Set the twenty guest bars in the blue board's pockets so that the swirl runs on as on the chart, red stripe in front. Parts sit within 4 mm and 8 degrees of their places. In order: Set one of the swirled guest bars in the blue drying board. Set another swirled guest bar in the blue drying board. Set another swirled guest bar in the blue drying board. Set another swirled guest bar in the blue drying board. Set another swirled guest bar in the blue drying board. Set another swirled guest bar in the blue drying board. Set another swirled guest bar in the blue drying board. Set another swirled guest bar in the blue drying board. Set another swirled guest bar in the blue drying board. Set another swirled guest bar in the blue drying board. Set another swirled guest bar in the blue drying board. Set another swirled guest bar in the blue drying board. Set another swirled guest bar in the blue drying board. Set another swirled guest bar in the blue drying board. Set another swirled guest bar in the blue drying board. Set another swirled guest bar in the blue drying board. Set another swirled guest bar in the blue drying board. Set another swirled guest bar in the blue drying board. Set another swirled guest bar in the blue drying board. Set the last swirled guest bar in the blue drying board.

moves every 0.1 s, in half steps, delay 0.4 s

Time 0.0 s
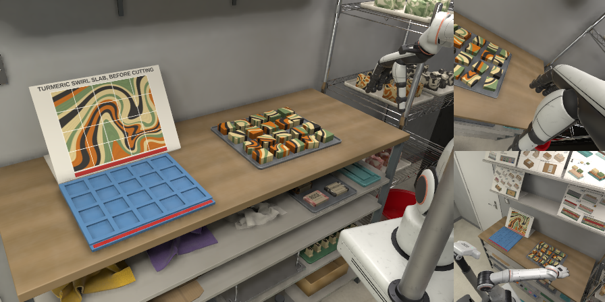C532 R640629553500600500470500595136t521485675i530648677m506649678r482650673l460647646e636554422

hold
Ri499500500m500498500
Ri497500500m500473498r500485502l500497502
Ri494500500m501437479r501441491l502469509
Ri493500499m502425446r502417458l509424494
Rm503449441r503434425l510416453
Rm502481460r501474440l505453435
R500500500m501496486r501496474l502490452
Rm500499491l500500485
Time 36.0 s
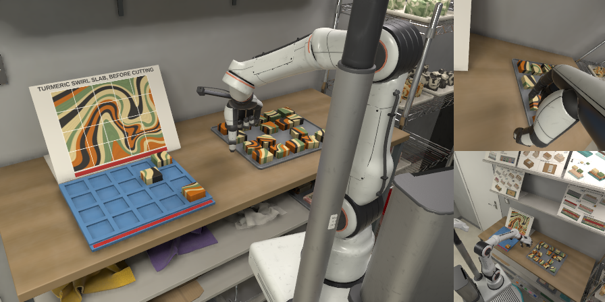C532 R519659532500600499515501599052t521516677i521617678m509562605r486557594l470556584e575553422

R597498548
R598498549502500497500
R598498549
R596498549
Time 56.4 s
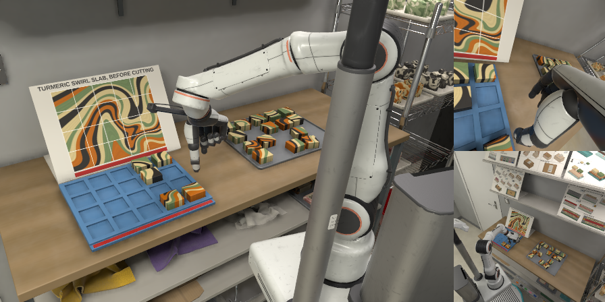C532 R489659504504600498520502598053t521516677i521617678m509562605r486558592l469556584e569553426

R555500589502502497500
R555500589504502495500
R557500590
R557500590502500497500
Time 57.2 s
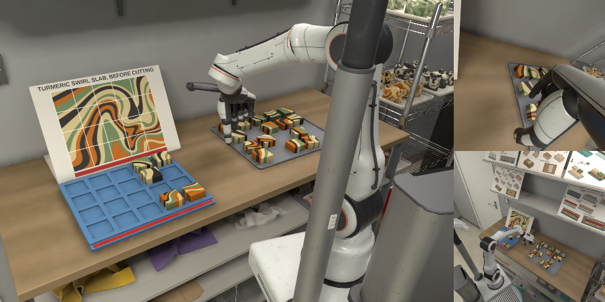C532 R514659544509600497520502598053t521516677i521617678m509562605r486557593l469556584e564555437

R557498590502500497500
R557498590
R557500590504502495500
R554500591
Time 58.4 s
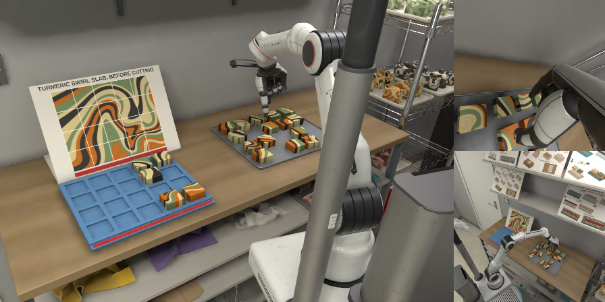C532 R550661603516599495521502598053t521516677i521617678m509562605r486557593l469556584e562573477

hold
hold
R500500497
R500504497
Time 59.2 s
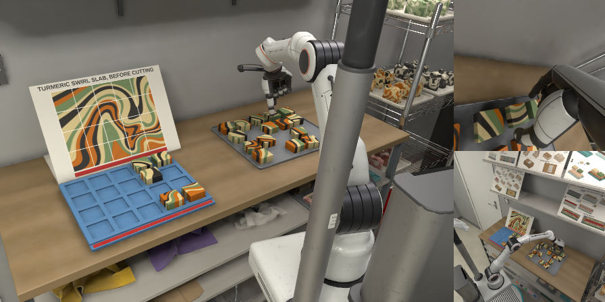C532 R556667612517599496521500598053t521516677i521617678m509562605r486557593l469556584e563578482

R501516498t500504500i500495500
R501508498t500504500i500495500
Rt500499500i500499500
Rt501503500i501496500m500500499r500500499l501500499
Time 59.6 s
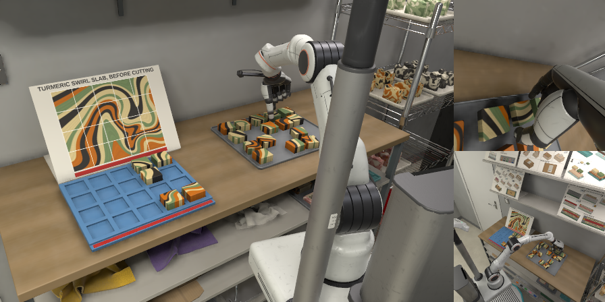C532 R556673612517599496521500598049t521518677i521615678m509562605r486557593l469556584e562579483

Rt501504500i501495500m500500495r500500496l501501496
Rt501506500i501494500
R500496497i500494499m500500495r500500496l501500496
R500480497t500506499m500500496r500500496l500501497
R498460496m500500496r500501496l500501497
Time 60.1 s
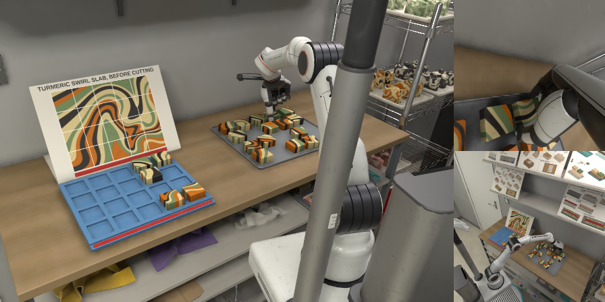C532 R556675612517599496521500598044t521521677i521611678m509562604r486557593l470556584e562579484

R486438485500490500500m500500496l500501497
R469434464500476500500t500505500r499501498
R449446442500460500500
R435466424500448500500
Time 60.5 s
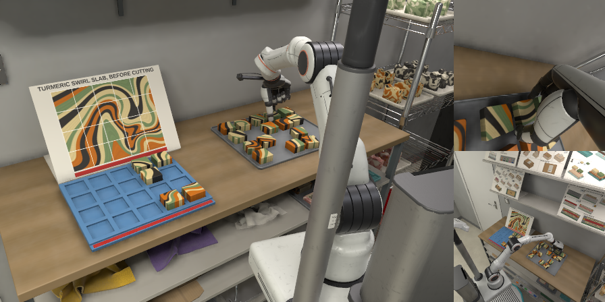C532 R556674612517598496521500598043t522521677i521610678m509562598r486557588l470557579e562579483

R430484417500444500500
R428492416499444502500
R430496420498446503500
R432498421496446502500
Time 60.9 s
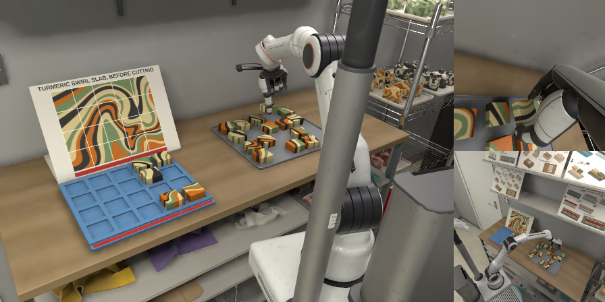C532 R549662605518598500504500600044t521521677i521610678m509562594r486558585l469558576e563571474

R433500422496446502500t500506499r500501499
R433500422498446503500
R430500423496444505500
R428498423495442504500
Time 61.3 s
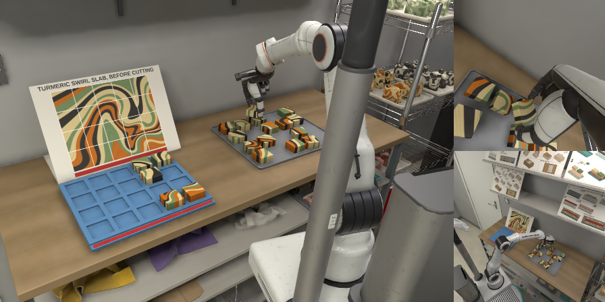C532 R531660586517598509457499590044t521521677i521610678m509562594r486558584l469558576e565561457

R425498424496442502500
R425500424498444503500
R424500425495444504500
R422500427495442504500
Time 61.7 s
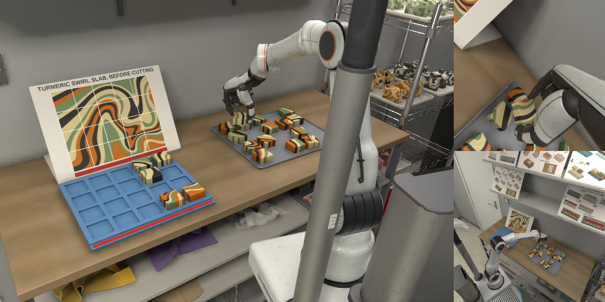C532 R516660569513598515424500565043t521522676i521610678m509562594r486559584l469558576e566558450

R420498430496442502500
R420498430496442502500
R419500432496442502500
R419500434496442502500
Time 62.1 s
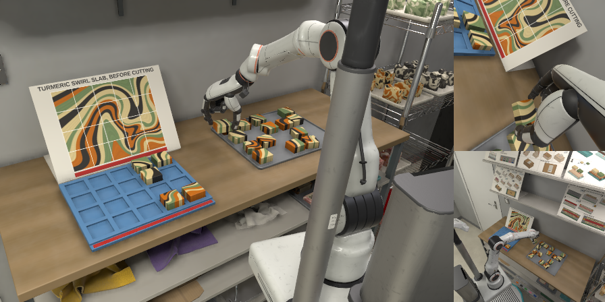C532 R498660553506598518404501527043t521522676i521610678m509562594r486559584l469558576e564558448

R415498436496442502500
R415500436496442502500
R416500439496444502500
R414500441496444502500
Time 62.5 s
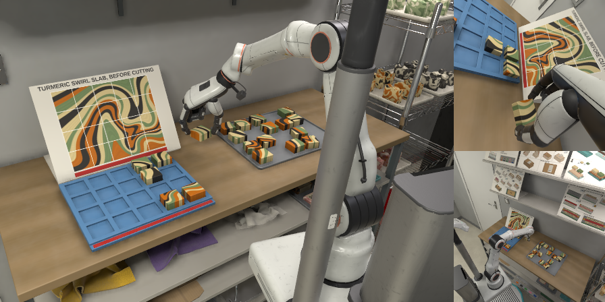C532 R480660539498598519401501484043t521522676i521610678m509562594r486559584l469558576e558560452

R414500441497442500500
R412500441497442500500
R412500441497442500500
R413504442497444500500
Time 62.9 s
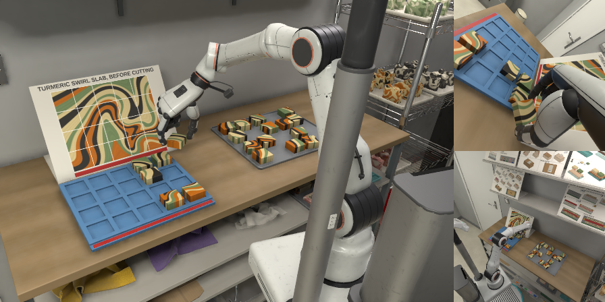C532 R463660527491598516415501448043t521522676i521610678m509562594r486559584l469558576e551564456

R418508446497448500500
R429510452497454500500
R448514463497464500500
R468518476499478502500
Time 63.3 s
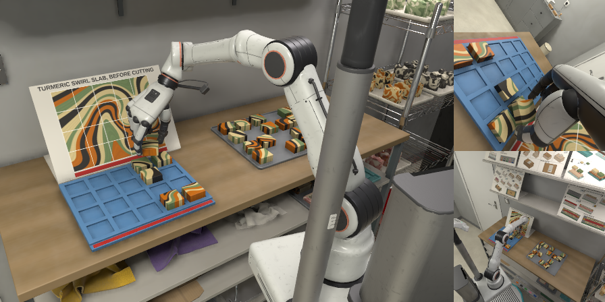C532 R444660514486598511445501417043t521522676i521610678m509562594r486559584l469558576e536573463

R484512488499490502500
hold
hold
hold
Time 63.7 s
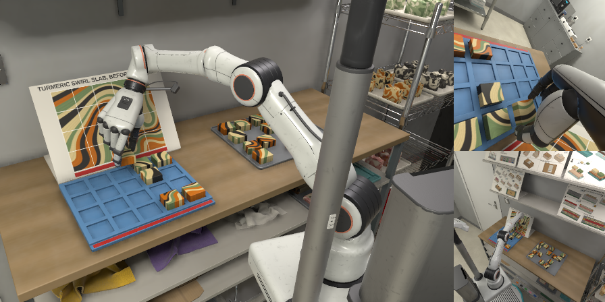C532 R427663503483598504479500402043t521522676i521610678m509562594r486559584l469558576e519591468

hold
hold
hold
R504496498
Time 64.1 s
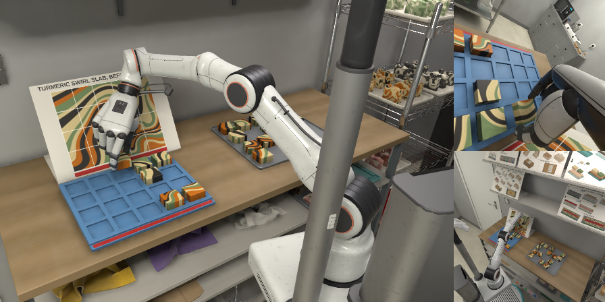C532 R426664502483598503481500402043t521522676i521610678m509562594r486559584l469558576e518592468

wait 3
R503518500500498500500
R501538498500496500500
R501542498
R503530500
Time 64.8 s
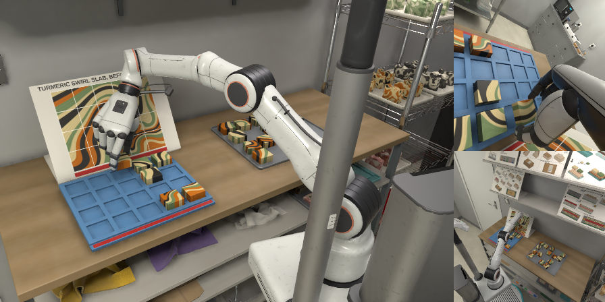C532 R426664502483598503481500402043t521522676i521610678m509562594r486559584l469558576e518591468

R503516500
R503508500
R502502497
hold
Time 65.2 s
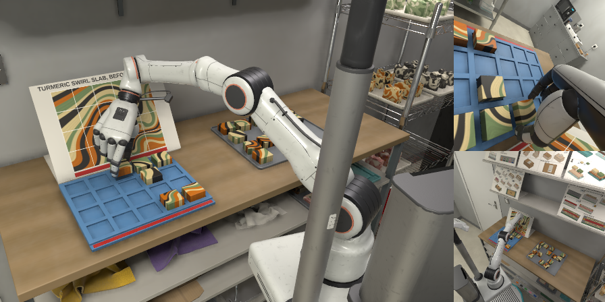C532 R425672502483599502483500401043t521522676i521610678m509562594r486559584l469558576e517594469

hold
R503502500t499504500i501496500
Rt500501500i501499500
Rt500499500i500501500
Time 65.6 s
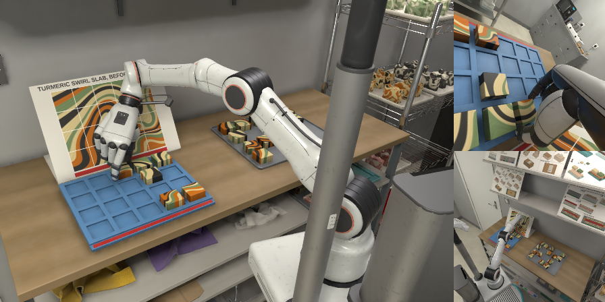C532 R426673502483598503483500401044t521521676i521610678m509562594r486559584l469558576e517594469

hold
Rt500498500i499502500
Rt501497500i500503500
hold
Rt500496500
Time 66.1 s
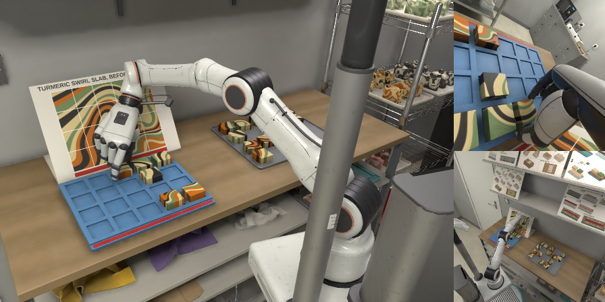C532 R426673502483598503483500401045t521520676i521611678m509562594r486559584l469558576e517594469

R503498500t500497500i500502500
R503482500t500497500
R506462499i500503500
R524444511500506500500i500503500m500500505r500499503l500498503
R547440528500514500500m500500508r500500505l501497504
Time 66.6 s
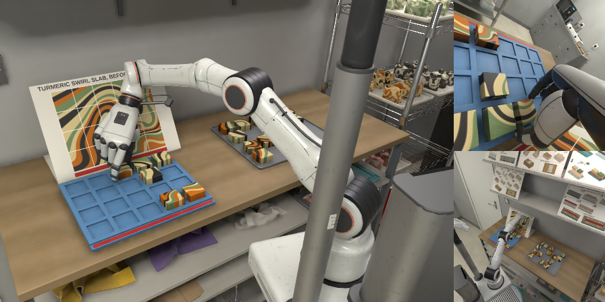C532 R426673502483598503483500401050t521517676i521614678m509562594r486559584l469558576e517594469

R569454544500520500500i501501500m500500508r500500505l501498504
R584472551500524500500m500500505r500501504l501499503
R591486556500526500500m500500503r500500503l501500503
R591490556500526500500r500500503
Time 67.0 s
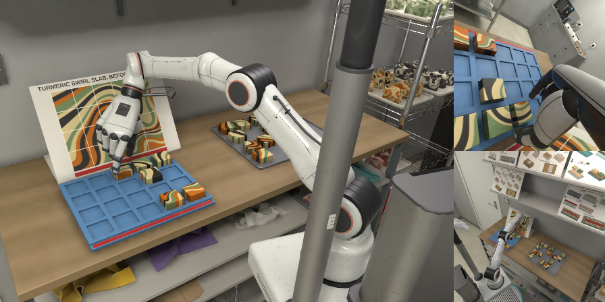C532 R429665504483598503480500402052t521516676i521617678m509562597r486558586l469556578e519591468

R590496557500526497500m500500501r500499502l500501502
R593498560500526497500r500499502
R591498556501526498500
R592498557501528498500l500500501
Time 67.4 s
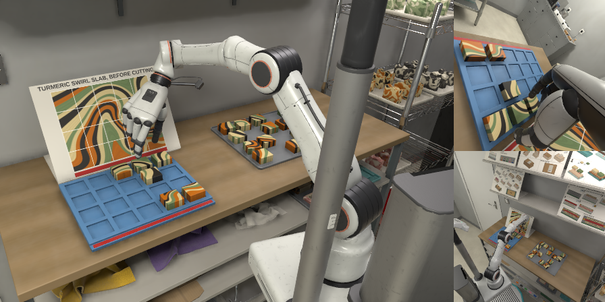C532 R449660517483598507460499408053t521516676i522617678m509562605r486558592l470555583e535577468

R592496557501526498500
R591498559500526500500
R591498559501526498500
R591498559501526498500
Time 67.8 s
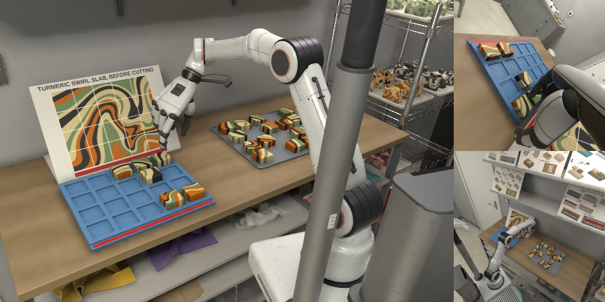C532 R466659529485598510444499417053t521516676i522617678m509562605r486557593l470555584e543573468

R590498557501526498500
R590498557501526498500
R590498557501526498500
R590498557501526498500
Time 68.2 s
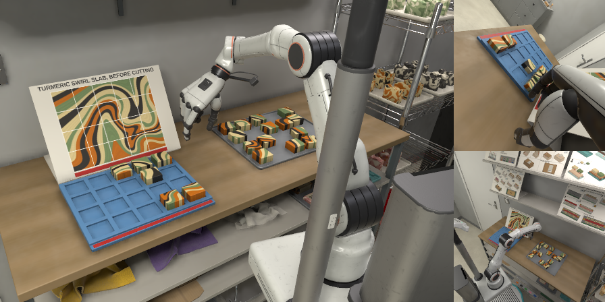C532 R486659542487598512428499430053t521516676i522617678m509562605r486557594l469555585e553570469

R590498557501526498500
R590498557501528498500
R588500556501526498500
R588500559501526498500
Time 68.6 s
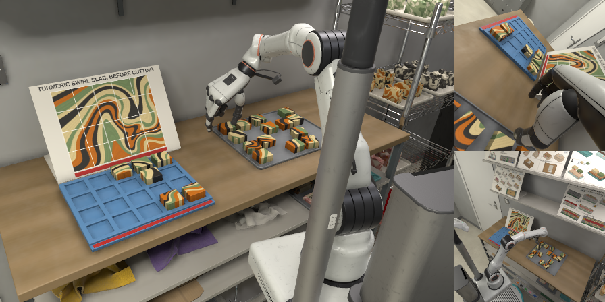C532 R508659557490598515415499448053t521516676i522617678m509562605r486557594l469555585e563569472

R588498559501526498500
R590498560501528498500
R587500558501526498500
R587498558504526498500
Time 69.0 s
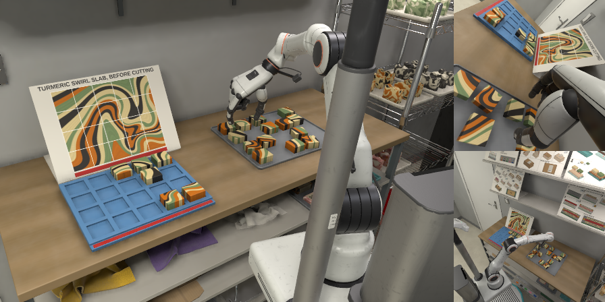C532 R528660570493599516406499467053t521516676i522617678m509562605r486557594l469555585e570571476

R588498559504526498500
R590500557503526500500
R588504559501526498500
R585508556501526498500
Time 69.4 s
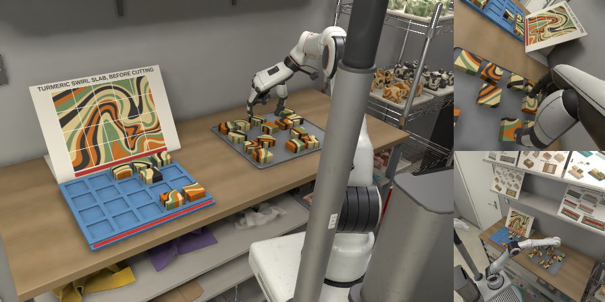C532 R548660584497599516401499487053t521516676i522617678m509562605r486557594l469555585e577576481

R579514554504524498500
R570522547504522498500
R544528531504514498500
R524528515504508498500
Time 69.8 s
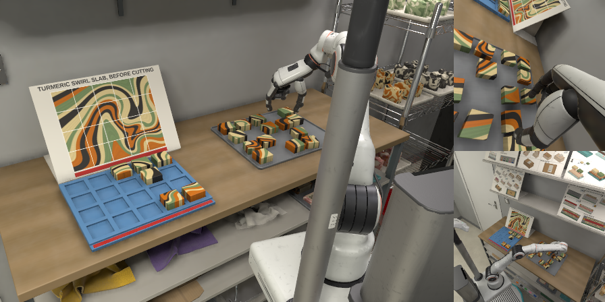C532 R567661596500599516400499506053t521516676i522617678m509562605r486557594l469555585e585583488

R506516505
hold
hold
hold
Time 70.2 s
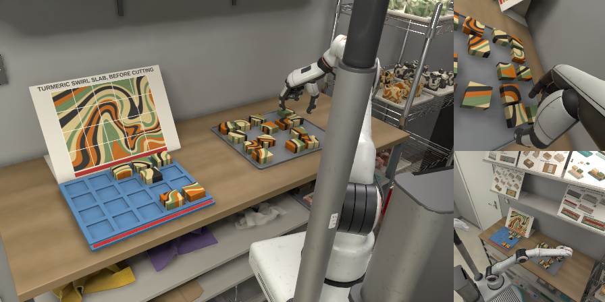C532 R579666604503599516402500518053t521516676i522617678m509562605r486557594l469555585e589589492

hold
hold
R497498498
R495498496
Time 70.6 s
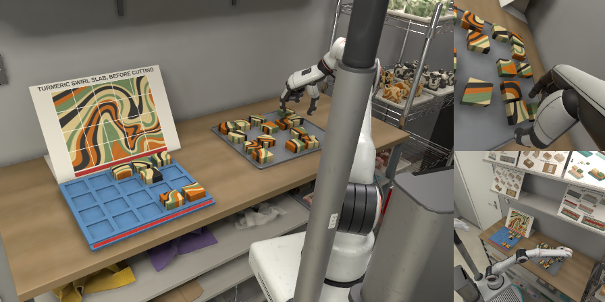C532 R579667604503598517402500519053t521516676i522617678m509562605r486557594l469555585e589589492

hold
hold
hold
R497514498
R495532496t501504500i500497500
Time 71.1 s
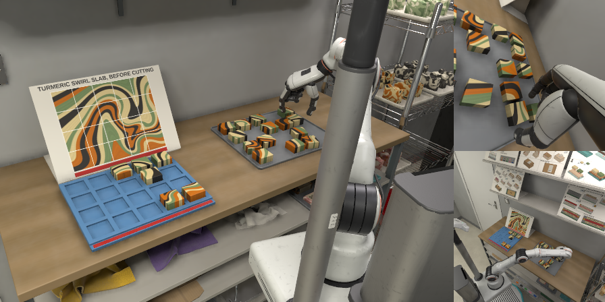C532 R578667604503598517402500518053t521516676i522617678m509562605r486557594l469555585e589589491

R498536496t501506500i500495500
R500528497i500495500
R500514497t500504500i500495500
R500506497t500499500i500495500
Ri500500501
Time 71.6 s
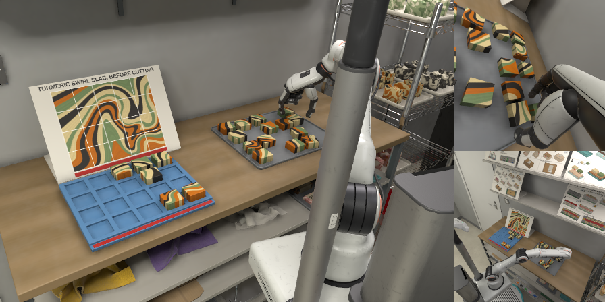C532 R578671604503598517402500518051t521517676i522617678m509562605r486557594l469555585e589589492

Rt500504500i500498500m500500499r500500499l501500499
Rt500506500i500496500m500500496r500500496l501501496
Rt500506500i500494499m500500495
R500496497t500506500m500500495r500500496l501501496
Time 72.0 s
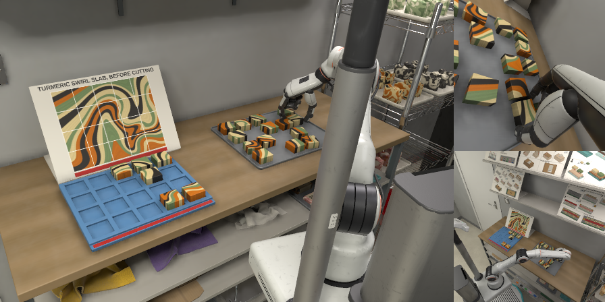C532 R578675604503598518402500518046t522520676i521611678m509562605r486557594l469555585e589590492

R500480497m500500496r500500496l500501497
R498460496m500500496r500500496l500501497
R485440486500506500500m500500496r499501497l500501497
R466434472500512500500
R442446451500520500500m500501498r499502498
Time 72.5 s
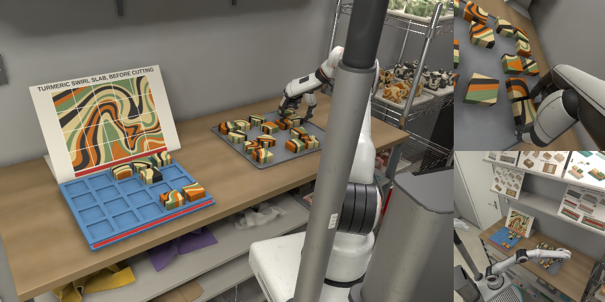C532 R578675604503598517402500518043t521521677i521610678m509562599r486557589l470557580e589589492

R427468438498528499500
R417482430500530500500
R418488429500530500500
R421494428500530500500
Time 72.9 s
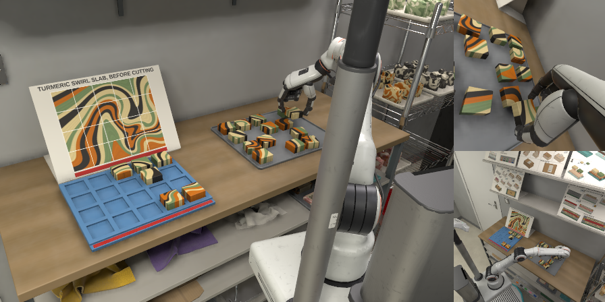C532 R574664601504598517403500523043t521522677i521610678m509562595r486558585l469558577e587583487

R418496429500530500500
R419496432500530500500
R419496432500530500500
R424496435500530500500
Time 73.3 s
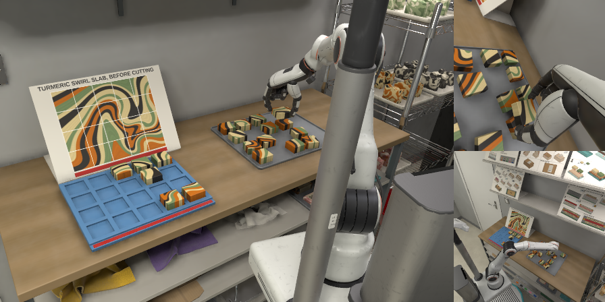C532 R555660585508598515412500547044t521522677i521610678m509563594r485559584l469558576e576563463

R427496438500528500500
R435496444502524501500
R444498451502520501500
R448498453499520502500
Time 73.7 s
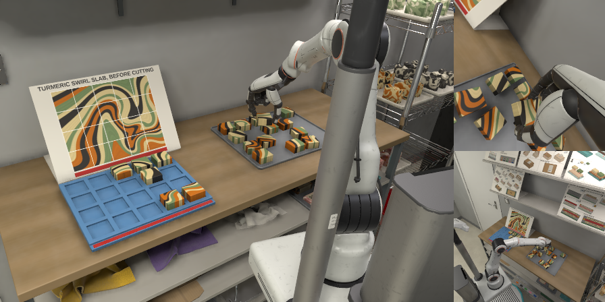C532 R538660570512598513425500566044t521522677i521610678m509563594r485559584l469558576e571557447

R446498455497520500500
R446498455498520499500
R445498454500520500500
R442498451499522502500
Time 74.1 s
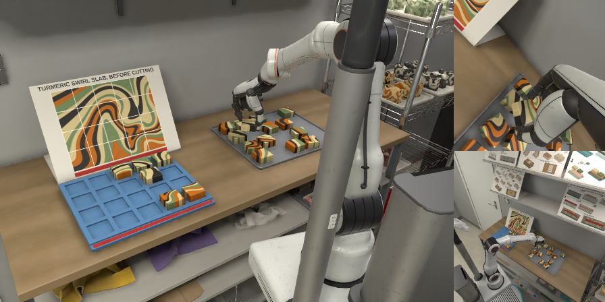C532 R524660559514598511439500579044t521522677i521610678m509563594r485559584l469558576e569555437

R438500446499524502500
R430500440500528500500
R424498435500530500500
R420496433498532499500
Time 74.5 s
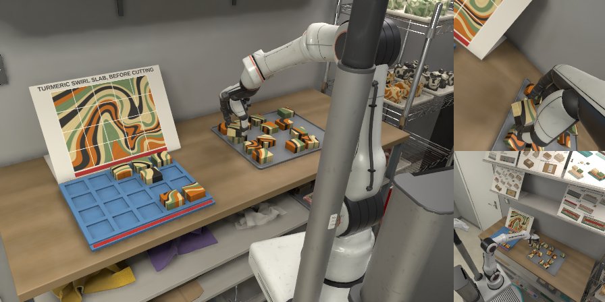C532 R512659549516598509452500588044t521522677i521610678m509563594r485559584l469558576e568554433

R420498433498532499500
R420500433498532499500
R420502433497530500500
R420504433497530500500
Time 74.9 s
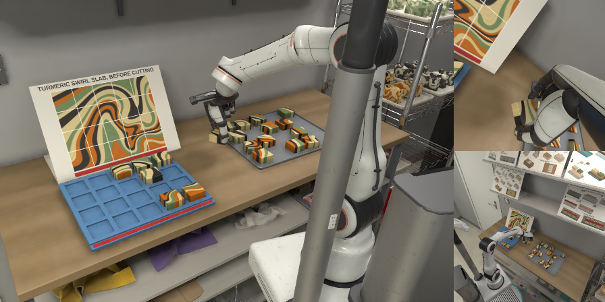C532 R498660537516598506469499595044t521522677i521610678m509563594r485559584l469558576e566554432

R425506436498530499500
R430510440496528499500
R444514451496522499500
R464520468497516500500
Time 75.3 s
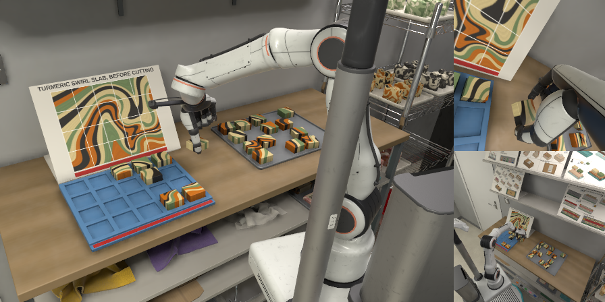C532 R481659522517598502493499600044t521522677i521610678m509563594r485559584l469558576e556556434

R482518481497508500500
hold
R501500498
hold
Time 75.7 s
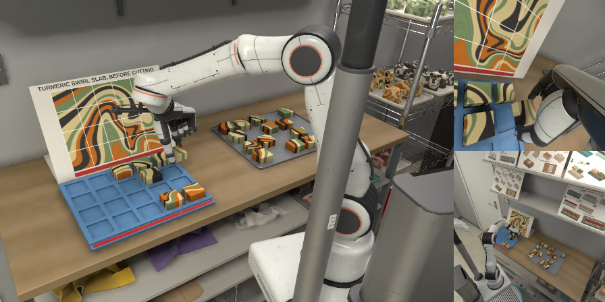C532 R464662508518598499515499599044t521522677i521610678m509563594r485559584l469558576e541561436

hold
hold
R503498500500502500500
R504498501
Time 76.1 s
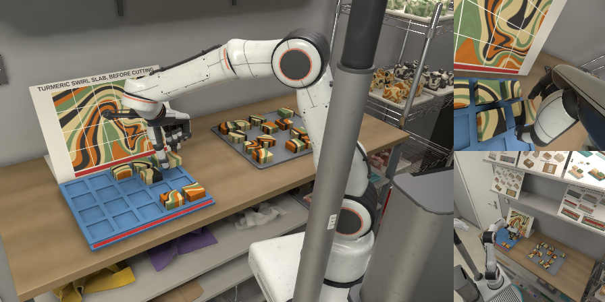C532 R462664507518598497517500599044t521522677i521610678m509563594r485559584l469558576e539562437

R504498501
hold
hold
R504516498
R504534498
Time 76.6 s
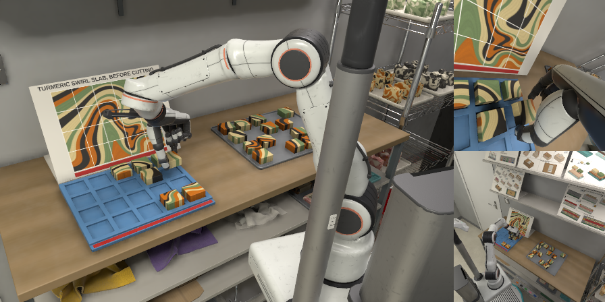C532 R463664507518598497518500598044t521522677i521610678m509563594r485559584l469558576e539562437

R502538497
R502530497
R504518498
R503510500
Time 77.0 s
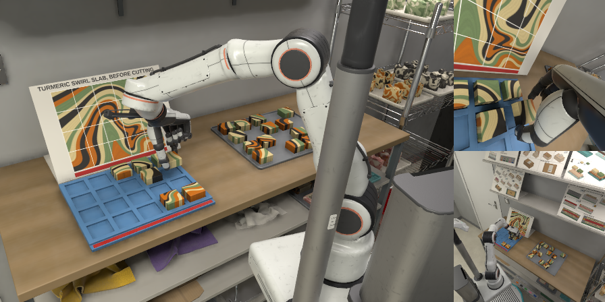C532 R463667507518598497518500598044t521522677i521610678m509563594r485559584l469558576e538563437

hold
hold
Rt501504500i501496500
Rt500501500i500499500
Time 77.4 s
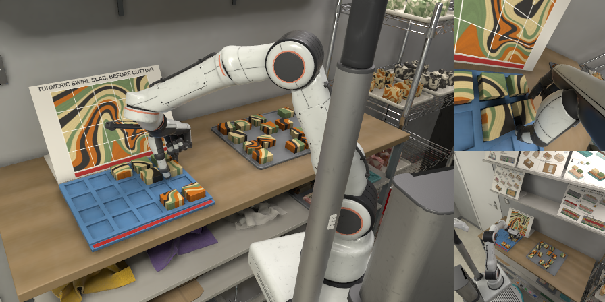C532 R463673507518598497518500598044t521522677i521610678m509563594r485559584l469558576e536563438

Rt500499500i500501500
Rt500499500i500501500
Rt500498500i500502500
Rt500497500i500503500
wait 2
R503496500t500498500i500502500
R503480500
R505460504i500501500m500499503r500499502l500499502
R518446519500502503500t500501500i500499500m500499507r500500503
R538444536t501499500i501502500m500500508r500500503l500499502
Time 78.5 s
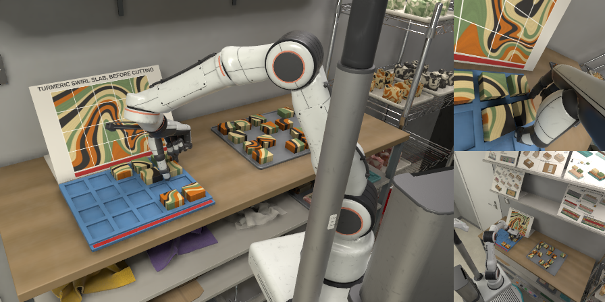C532 R463673507518598497518500598049t521518677i521614678m509563594r485559584l469558576e537563438

R556454555m500500507r500500503l501500502
R568472569500502503500i500502500r500500503l501500502
R574488575m500500502r500500503l501500502
R577492578502502504500m500500501r500500503l500500502
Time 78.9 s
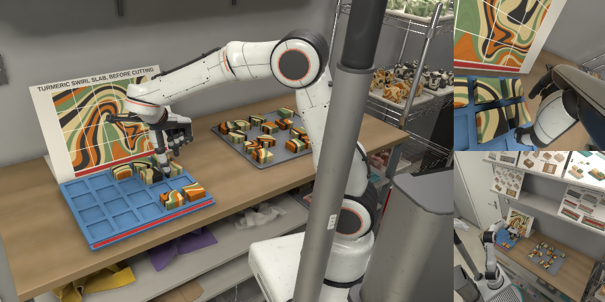C532 R464666508517599497519500598050t520517677i521615678m509562597r486559586l469557578e540562437

R576496575m500500501r500500503l500500502
R578498576503502502500r500499502l500500502
R575498576503502502500r500499502
R577498578503502502500l501499501
